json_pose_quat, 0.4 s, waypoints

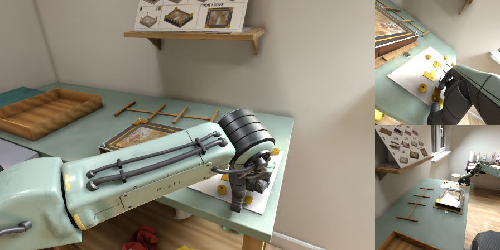R 580 -37 8, 0 0 -100, 92 38 0, 22, tips 22 27 129, 22 85 131, 8 52 90, -14 48 79. Base. Camera 242 -281 411, 53 71 -46, 79 -61 -3
{"arm": {"position": [0.580, -0.037, 0.008], "rotation": [0.001, -0.555, -0.832, 0.000], "gripper": 0.022, "thumb": [0.022, 0.027, 0.129], "index": [0.022, 0.085, 0.131], "middle": [0.008, 0.052, 0.090], "ring": [-0.014, 0.048, 0.079]}, "base": [0.000, 0.000, 0.000]}

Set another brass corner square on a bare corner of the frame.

{"arm": {"position": [0.580, -0.036, 0.024], "gripper": 0.006, "thumb": [0.023, 0.031, 0.128], "index": [0.023, 0.081, 0.129], "middle": [0.008, 0.052, 0.084], "ring": [-0.014, 0.048, 0.075]}}
